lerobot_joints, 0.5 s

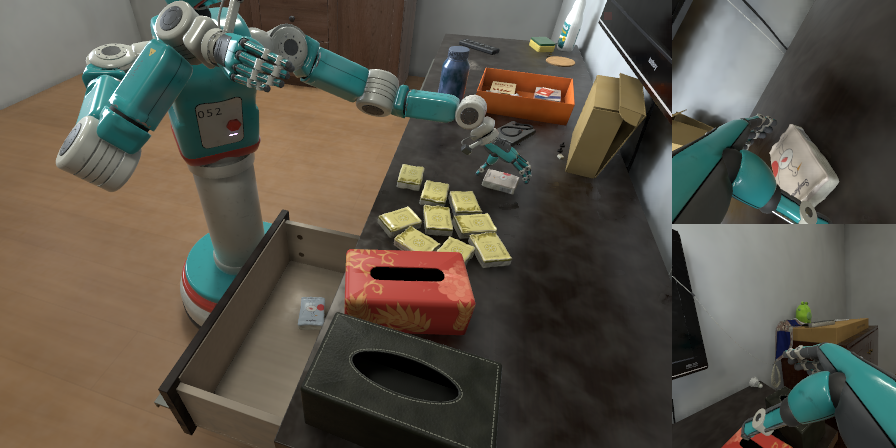R joints 96 19 -47 127 22 -89 113, 419 40 851, 49 80 -35, 86 -38 33, 63, tips 10 -8 81, 14 69 82, 3 70 83, -8 70 80, -19 69 68. L joints 41 56 12 47 50 -47 -9, 392 526 522, 11 7 -99, -82 -55 -13, 63, tips 10 19 75, 14 -82 75, 2 -82 76, -8 -82 73, -19 -78 60. Torso joints 18. Camera 882 -124 1022, -68 34 -65, 45 89 0
{"right_j1.pos": 96.4, "right_j2.pos": 18.6, "right_j3.pos": -46.7, "right_j4.pos": 126.7, "right_j5.pos": 21.8, "right_j6.pos": -88.5, "right_j7.pos": 112.6, "right_grip.pos": 100, "right_thumb_x.pos": 9.8, "right_thumb_y.pos": -7.6, "right_thumb_z.pos": 81.3, "right_index_x.pos": 13.9, "right_index_y.pos": 69.4, "right_index_z.pos": 82.1, "right_middle_x.pos": 2.6, "right_middle_y.pos": 69.8, "right_middle_z.pos": 82.7, "right_ring_x.pos": -8.3, "right_ring_y.pos": 70.1, "right_ring_z.pos": 80.3, "right_little_x.pos": -18.6, "right_little_y.pos": 68.6, "right_little_z.pos": 67.6, "left_j1.pos": 40.6, "left_j2.pos": 56.2, "left_j3.pos": 12.0, "left_j4.pos": 47.1, "left_j5.pos": 49.7, "left_j6.pos": -47.1, "left_j7.pos": -9.4, "left_grip.pos": 100, "left_thumb_x.pos": 10.2, "left_thumb_y.pos": 19.5, "left_thumb_z.pos": 74.5, "left_index_x.pos": 14.0, "left_index_y.pos": -81.5, "left_index_z.pos": 74.7, "left_middle_x.pos": 2.4, "left_middle_y.pos": -81.7, "left_middle_z.pos": 75.8, "left_ring_x.pos": -7.9, "left_ring_y.pos": -82.1, "left_ring_z.pos": 72.7, "left_little_x.pos": -18.8, "left_little_y.pos": -78.2, "left_little_z.pos": 60.0, "t1.pos": 17.6}

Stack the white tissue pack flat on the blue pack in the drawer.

{"right_j1.pos": 96.4, "right_j2.pos": 18.6, "right_j3.pos": -46.7, "right_j4.pos": 126.7, "right_j5.pos": 21.8, "right_j6.pos": -88.5, "right_j7.pos": 112.6, "right_grip.pos": 100, "right_thumb_x.pos": 9.8, "right_thumb_y.pos": -7.6, "right_thumb_z.pos": 81.3, "right_index_x.pos": 13.9, "right_index_y.pos": 69.4, "right_index_z.pos": 82.1, "right_middle_x.pos": 2.6, "right_middle_y.pos": 69.8, "right_middle_z.pos": 82.7, "right_ring_x.pos": -8.3, "right_ring_y.pos": 70.0, "right_ring_z.pos": 80.3, "right_little_x.pos": -18.6, "right_little_y.pos": 68.6, "right_little_z.pos": 67.6, "left_j1.pos": 41.5, "left_j2.pos": 55.7, "left_j3.pos": 11.6, "left_j4.pos": 45.6, "left_j5.pos": 49.8, "left_j6.pos": -46.1, "left_j7.pos": -10.4, "left_grip.pos": 100, "left_thumb_x.pos": 10.2, "left_thumb_y.pos": 7.5, "left_thumb_z.pos": 81.5, "left_index_x.pos": 14.0, "left_index_y.pos": -69.5, "left_index_z.pos": 82.7, "left_middle_x.pos": 2.4, "left_middle_y.pos": -69.7, "left_middle_z.pos": 82.8, "left_ring_x.pos": -7.9, "left_ring_y.pos": -71.1, "left_ring_z.pos": 79.7, "left_little_x.pos": -18.8, "left_little_y.pos": -68.2, "left_little_z.pos": 68.0, "t1.pos": 17.7}
